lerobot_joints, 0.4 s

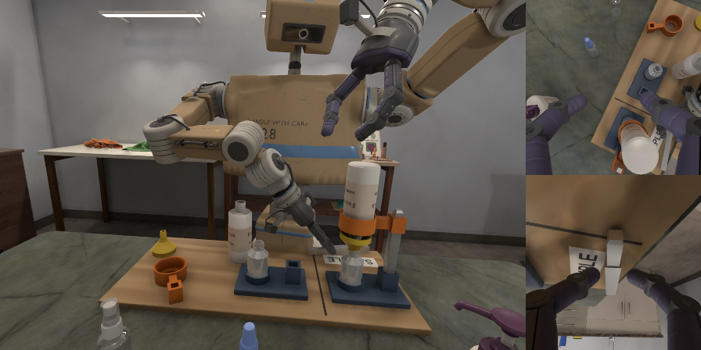R joints 73 -2 -85 88 -59 -2 -31, 262 136 36, -25 59 -77, -92 -40 0, 26, tips 0 -21 146, 0 21 147. L joints 136 31 -103 99 -65 27 -154, 456 141 311, 30 -36 -88, -79 -61 -2, 53, tips 0 35 146, 0 -34 146. Torso joints 400. Base. Camera 831 123 325, -94 -24 -23, -26 97 3
{"right_j1.pos": 72.6, "right_j2.pos": -1.8, "right_j3.pos": -84.5, "right_j4.pos": 88.0, "right_j5.pos": -59.3, "right_j6.pos": -2.0, "right_j7.pos": -31.1, "right_grip.pos": 21, "right_thumb_x.pos": 0.0, "right_thumb_y.pos": -21.5, "right_thumb_z.pos": 146.0, "right_index_x.pos": 0.0, "right_index_y.pos": 21.5, "right_index_z.pos": 146.8, "left_j1.pos": 135.8, "left_j2.pos": 31.2, "left_j3.pos": -103.2, "left_j4.pos": 99.3, "left_j5.pos": -64.6, "left_j6.pos": 27.0, "left_j7.pos": -153.9, "left_grip.pos": 42, "left_thumb_x.pos": 0.0, "left_thumb_y.pos": 35.1, "left_thumb_z.pos": 145.8, "left_index_x.pos": 0.0, "left_index_y.pos": -34.4, "left_index_z.pos": 146.3, "t1.pos": 400.4, "forward.pos": 0.0, "left.pos": 0.0, "turn_left.pos": 0.0}

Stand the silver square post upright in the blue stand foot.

{"right_j1.pos": 71.7, "right_j2.pos": -2.5, "right_j3.pos": -85.3, "right_j4.pos": 87.2, "right_j5.pos": -58.2, "right_j6.pos": -3.2, "right_j7.pos": -31.6, "right_grip.pos": 1, "right_thumb_x.pos": 0.0, "right_thumb_y.pos": -12.3, "right_thumb_z.pos": 143.8, "right_index_x.pos": 0.0, "right_index_y.pos": 8.2, "right_index_z.pos": 143.2, "left_j1.pos": 135.8, "left_j2.pos": 31.2, "left_j3.pos": -103.2, "left_j4.pos": 99.3, "left_j5.pos": -64.6, "left_j6.pos": 27.0, "left_j7.pos": -153.9, "left_grip.pos": 42, "left_thumb_x.pos": 0.0, "left_thumb_y.pos": 35.8, "left_thumb_z.pos": 145.8, "left_index_x.pos": 0.0, "left_index_y.pos": -34.7, "left_index_z.pos": 146.3, "t1.pos": 400.4, "forward.pos": 0.0, "left.pos": 0.0, "turn_left.pos": 0.0}
